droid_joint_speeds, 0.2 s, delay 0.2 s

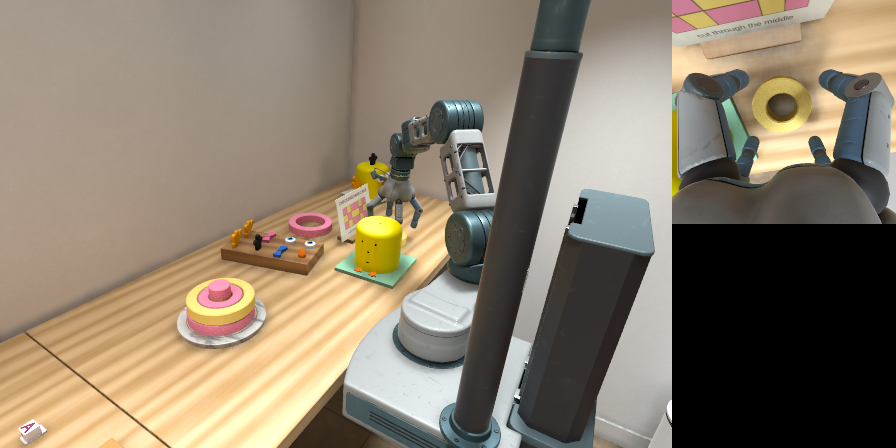R joints 97 -53 32 89 -2 53 103, 377 -478 66, 9 -6 -99, -82 -57 -4, 121, tips 0 -70 158, 70 0 157, 0 69 157, -70 0 158. Torso joints 585. Base. Camera -122 658 609, 48 -77 -41, -84 -54 3

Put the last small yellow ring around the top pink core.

[0.00, 0.00, 0.00, 0.00, 0.00, 0.00, 0.00, 0.25, 0.000, 0.000, 0.000, 0.000, 0.000, 0.000, 0.000, 0.000, 0.000, 0.000, 0.000, 0.000, 0.000, 0.000, 0.000, 0.00]
